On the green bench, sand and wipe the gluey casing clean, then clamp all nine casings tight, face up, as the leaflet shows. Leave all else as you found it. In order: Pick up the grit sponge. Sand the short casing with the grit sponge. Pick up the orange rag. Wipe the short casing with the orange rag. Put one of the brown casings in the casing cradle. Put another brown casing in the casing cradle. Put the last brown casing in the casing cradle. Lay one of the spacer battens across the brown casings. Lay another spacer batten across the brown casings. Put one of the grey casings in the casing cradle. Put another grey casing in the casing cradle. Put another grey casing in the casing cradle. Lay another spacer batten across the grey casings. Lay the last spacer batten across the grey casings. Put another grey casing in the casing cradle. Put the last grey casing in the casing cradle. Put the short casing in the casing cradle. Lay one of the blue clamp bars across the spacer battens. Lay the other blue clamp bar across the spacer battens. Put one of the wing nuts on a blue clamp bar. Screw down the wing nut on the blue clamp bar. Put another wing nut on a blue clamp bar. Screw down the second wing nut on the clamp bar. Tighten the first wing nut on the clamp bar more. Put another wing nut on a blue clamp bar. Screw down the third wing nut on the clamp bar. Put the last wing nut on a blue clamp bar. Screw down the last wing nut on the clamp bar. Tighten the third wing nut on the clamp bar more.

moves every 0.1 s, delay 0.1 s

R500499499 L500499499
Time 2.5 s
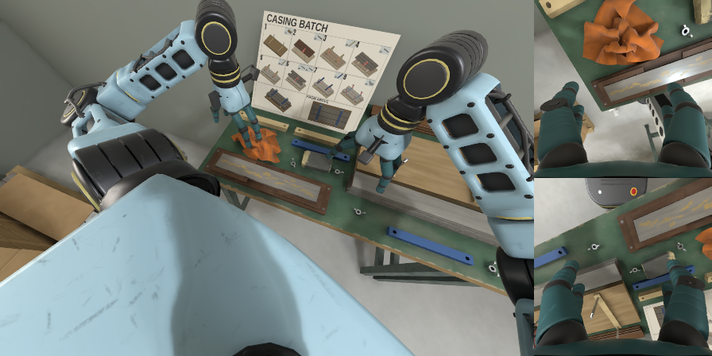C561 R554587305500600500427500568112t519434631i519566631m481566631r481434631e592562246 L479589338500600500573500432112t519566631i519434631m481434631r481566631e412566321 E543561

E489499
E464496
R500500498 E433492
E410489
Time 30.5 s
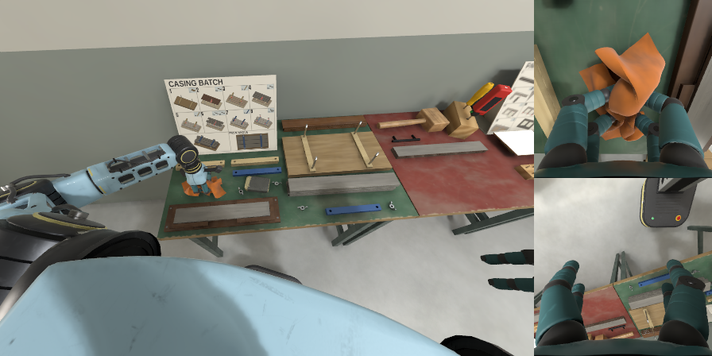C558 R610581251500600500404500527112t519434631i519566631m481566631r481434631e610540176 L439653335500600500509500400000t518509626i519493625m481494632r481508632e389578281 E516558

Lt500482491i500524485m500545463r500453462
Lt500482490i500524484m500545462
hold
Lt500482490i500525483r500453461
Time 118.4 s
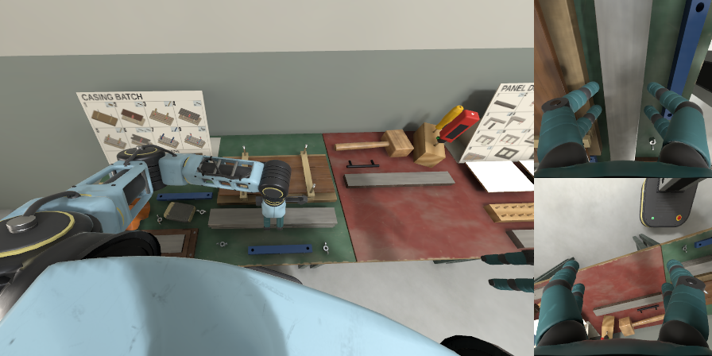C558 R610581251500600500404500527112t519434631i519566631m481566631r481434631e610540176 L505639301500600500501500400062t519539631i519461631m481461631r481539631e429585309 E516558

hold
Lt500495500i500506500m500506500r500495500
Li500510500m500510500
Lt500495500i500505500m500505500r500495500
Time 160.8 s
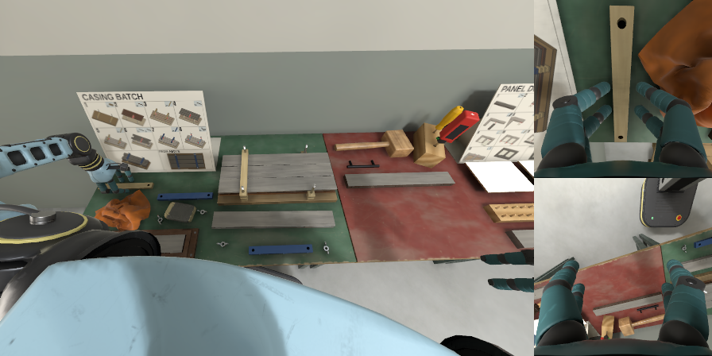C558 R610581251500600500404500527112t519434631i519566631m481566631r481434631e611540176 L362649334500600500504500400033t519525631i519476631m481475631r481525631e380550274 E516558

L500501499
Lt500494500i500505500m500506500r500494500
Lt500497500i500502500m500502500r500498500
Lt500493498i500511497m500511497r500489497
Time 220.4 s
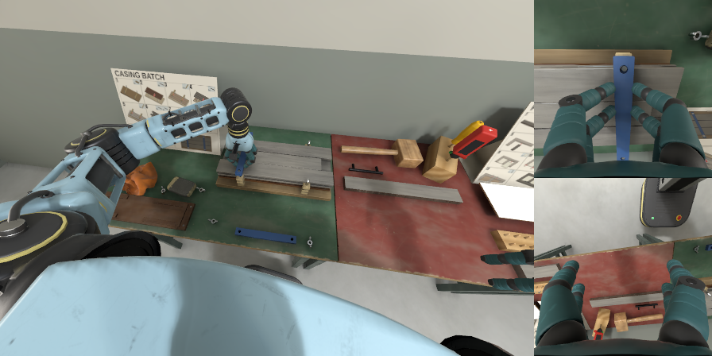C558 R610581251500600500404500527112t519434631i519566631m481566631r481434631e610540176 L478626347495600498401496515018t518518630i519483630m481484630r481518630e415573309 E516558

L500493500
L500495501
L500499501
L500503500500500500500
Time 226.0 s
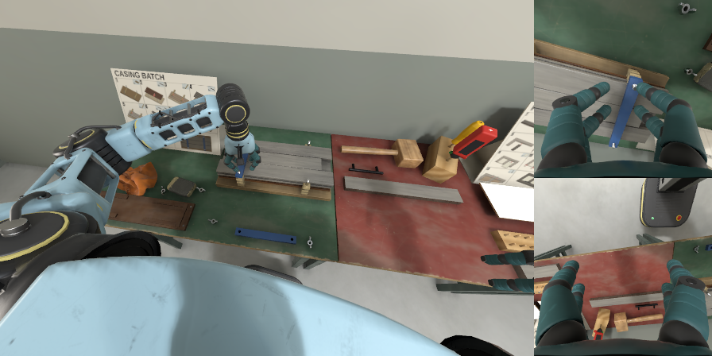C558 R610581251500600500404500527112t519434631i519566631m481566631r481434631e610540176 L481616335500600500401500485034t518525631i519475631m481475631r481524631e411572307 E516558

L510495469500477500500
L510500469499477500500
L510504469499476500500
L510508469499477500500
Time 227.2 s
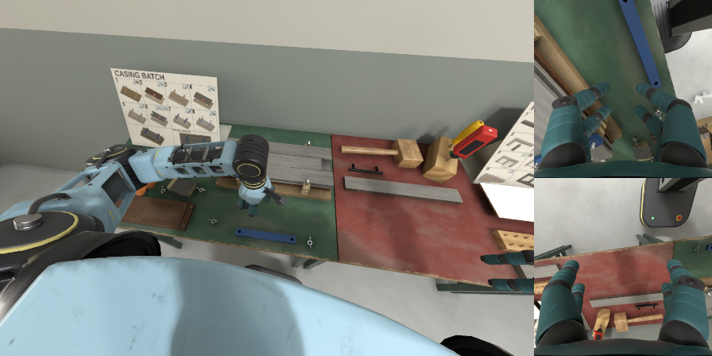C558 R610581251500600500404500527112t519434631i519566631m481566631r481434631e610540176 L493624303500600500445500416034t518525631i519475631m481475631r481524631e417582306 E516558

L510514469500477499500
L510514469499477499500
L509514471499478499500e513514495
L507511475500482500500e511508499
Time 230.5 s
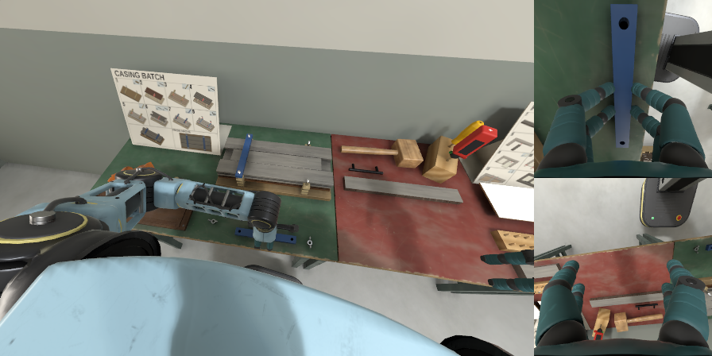C558 R610581251500600500404500527112t519434631i519566631m481566631r481434631e610540176 L499650287500600500486500401018t518517630i519483630m481483630r481517630e424594299 E516558

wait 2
L499488500
L500476501501502500500
L504466508501507500500
L510464517501514500500
L515468524500520501500
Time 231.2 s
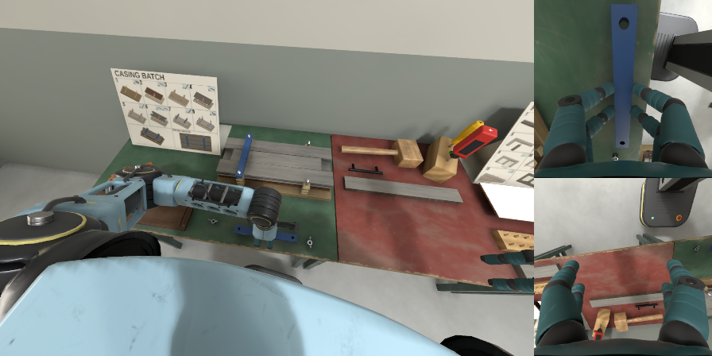C558 R610581251500600500404500527112t519434631i519566631m481566631r481434631e610540176 L500643288500600500483501401018t518517630i519483630m481483630r481517630e424593301 E516558

L517475528500523501500e518482520
L518479529500524500500e518481519
L518481529500524500500
L518481529500523500500
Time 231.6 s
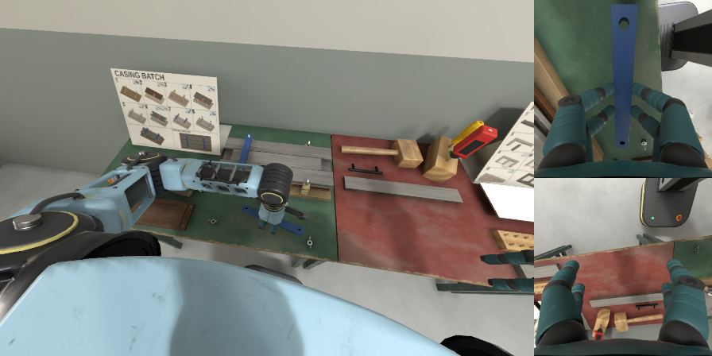C558 R610581251500600500404500527112t519434631i519566631m481566631r481434631e610540176 L505634297500600500459500409018t518517630i519483630m481483630r481517630e430587308 E516558

L517481529500523500500
L518481529500524499500
L518481529501524499500
L518481529501524499500
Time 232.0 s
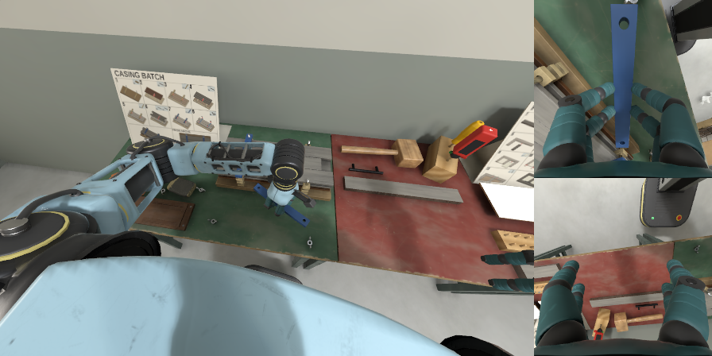C558 R610581251500600500404500527112t519434631i519566631m481566631r481434631e610540176 L512627307499600500435500424018t518517630i519483630m481483630r481517630e436581312 E516558

L517481529501524500500
L517482529500524500500
L518483529500524500500
L518486530500524500500
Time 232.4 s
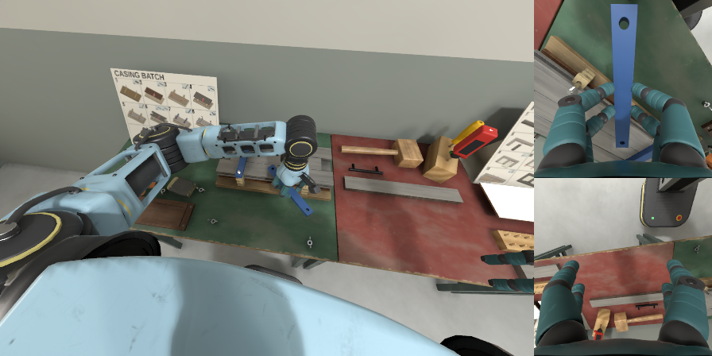C558 R610581251500600500404500527112t519434631i519566631m481566631r481434631e610540176 L518621318500600500416500446018t518517630i519483630m481483630r481517630e443575316 E516558

L519488530500524500500
L519491531500524500500
L519493532500524501500
L519496532500524501500
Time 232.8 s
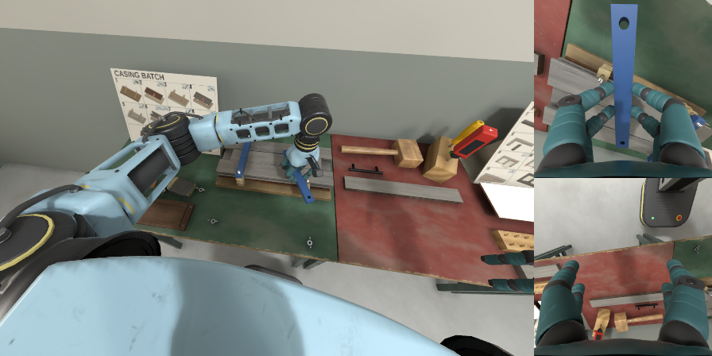C558 R610581251500600500404500527112t519434631i519566631m481566631r481434631e610540176 L525617328499600499404499473018t518517630i519483630m481483630r481517630e450570317 E516558

L520498532499523501500
L520501533499522501500
L520504533499520501500
L518508530500515501500
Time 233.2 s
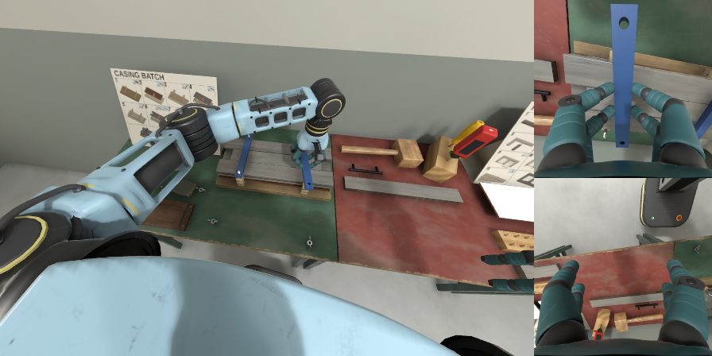C558 R610581251500600500404500527112t519434631i519566631m481566631r481434631e610540175 L532616340496600497400497501018t518517630i519483630m481483630r481517630e462565317 E516558

L515511524
L508509514
L503505506
hold
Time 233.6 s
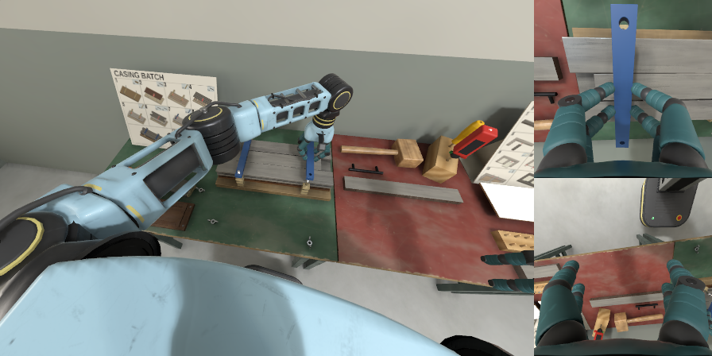C558 R610581251500600500404500527112t519434631i519566631m481566631r481434631e609540175 L538619349495600496401495514018t518517630i519483630m481483630r481517630e474562313 E516558

Li500520492m500521491r500481493
hold
hold
hold
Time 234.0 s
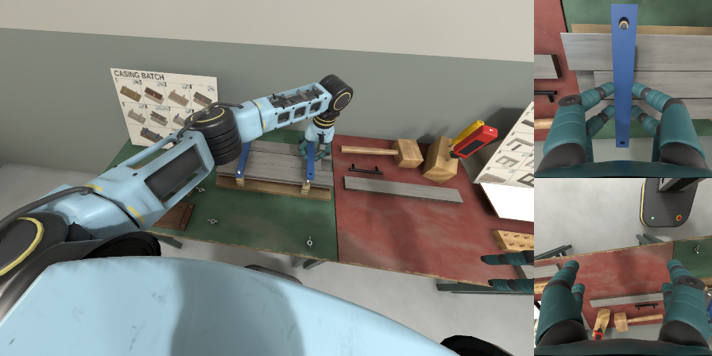C558 R610581251500600500404500527112t519434631i519566631m481566631r481434631e610540175 L538620349495600497401496514018t518517630i519483630m481483630r481517631e474563312 E516558

L498500499500501500500
hold
hold
hold
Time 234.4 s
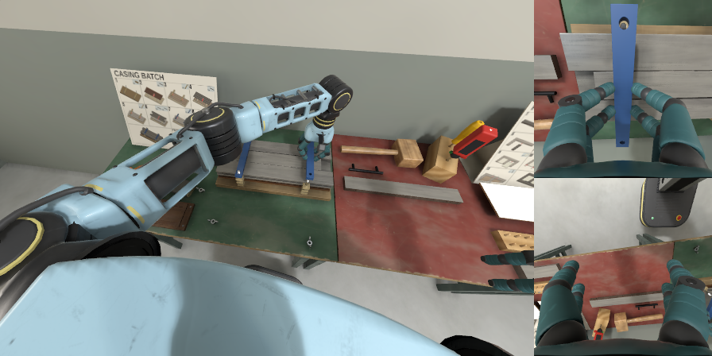C558 R610581251500600500404500527112t519434631i519566631m481566631r481434631e610540175 L538620349495600497401495515018t518517630i519483630m481483630r481517631e474563313 E516558

hold
L499501498
L498503497
L498505497500499500500
L498505498
L498505499
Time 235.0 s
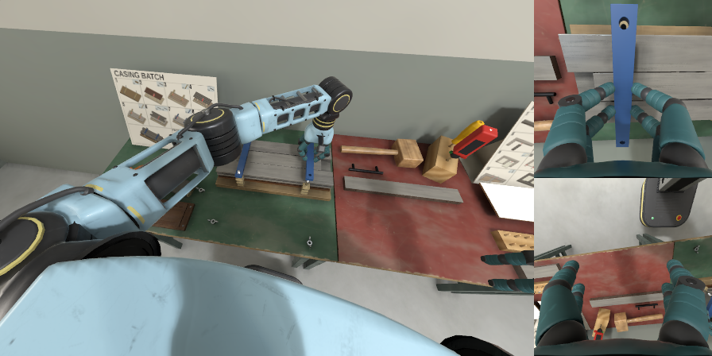C558 R610581251500600500404500527112t519434631i519566631m481566631r481434631e610540175 L538621349495600497401495514018t518517630i519483630m481483630r481517631e474563313 E516558

L499505499
L499506499
L499506499
L499506500
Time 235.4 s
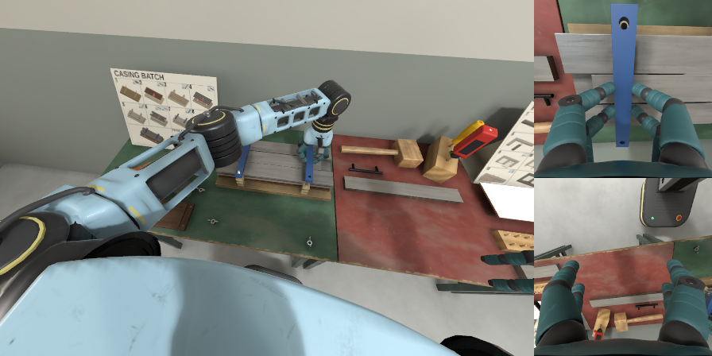C558 R610581251500600500404500527112t519434631i519566631m481566631r481434631e610540175 L538623349495600497401495514018t518517630i519483630m481483630r481517631e474564312 E516558

L499505500
L499505499
L499506499
L499507499
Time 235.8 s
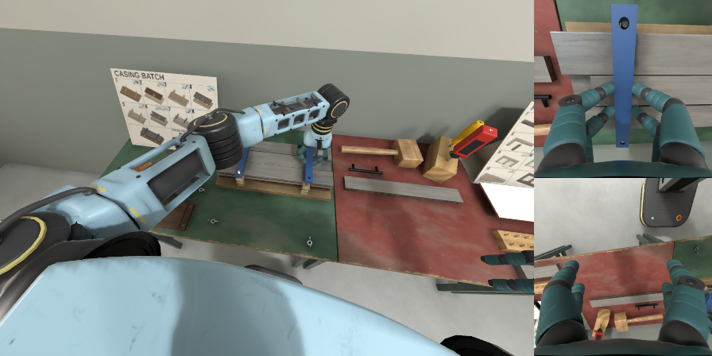C558 R610581251500600500404500527112t519434631i519566631m481566631r481434631e610540176 L538625349495600497401495514018t518517630i519483630m481483630r481517631e475565312 E516558

L499506500
hold
L499501500
hold
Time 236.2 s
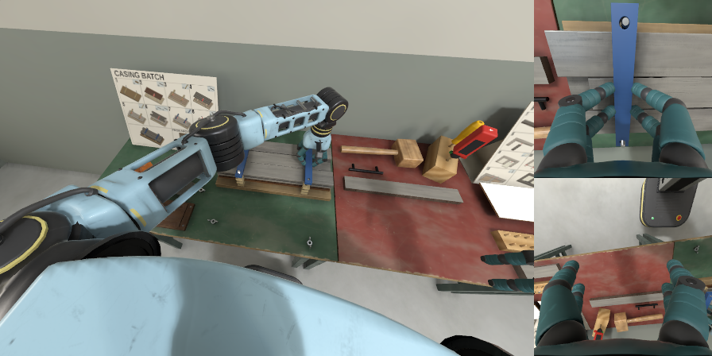C558 R610581251500600500404500527112t519434631i519566631m481566631r481434631e610540176 L538627349495600497401495514018t518517630i519483630m481483630r481517631e476566311 E516558

hold
L499501499501500498500
L498502499502500497500
L498502498503500496500
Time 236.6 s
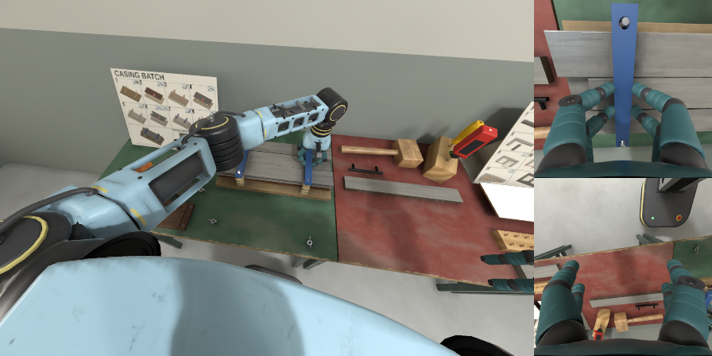C558 R610581251500600500404500527112t519434631i519566631m481566631r481434631e610540176 L538628349496600497401496514018t518517630i519483630m481483630r481517631e475566311 E516558

L497501498502500496500t500491497i500515494m500516494r500485494
L498501498501500497500t500497499i500505498m500505498r500495498
L498500498t500501500i500499500m500499500r500501500
Lt500503500i500497500m500497500r500503500
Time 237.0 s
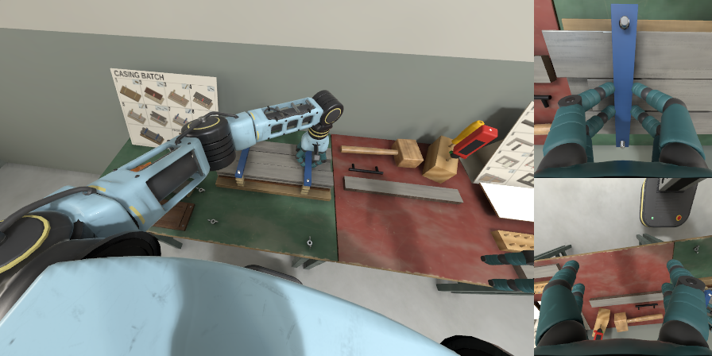C558 R610581251500600500404500527112t519434631i519566631m481566631r481434631e610540175 L538629349500600500401500514020t518518630i519482630m481482630r481518631e470568313 E516558

Lt500504500i500496500m500496500r500504500
hold
Li500497500m500497500r500504500
Lt500502500i500497500m500497500
